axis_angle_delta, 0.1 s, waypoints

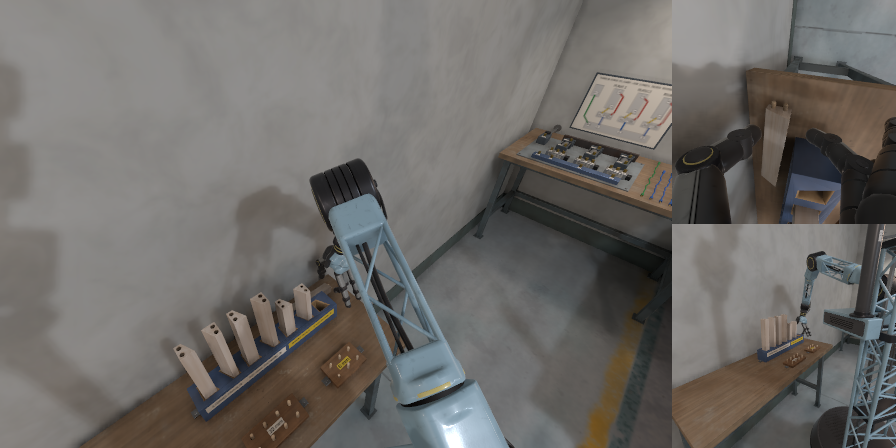R 813 118 70, 0 24 -97, -78 -61 -16, 60, tips 0 -43 175, 30 125 156, 0 40 178, -30 125 157. Base. Camera 25 193 1020, 76 -10 -64, -13 -99 0

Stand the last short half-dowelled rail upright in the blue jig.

position: 0.0 0.2 0.0; rotation: 0.05 0.53 -0.85 2.5; gripper: 6.0; thumb: 0.0 0.0 0.0; index: 0.0 0.0 0.0; middle: 0.0 0.0 0.0; ring: 0.0 -0.1 0.1
base: 0.0 0.0 0.0
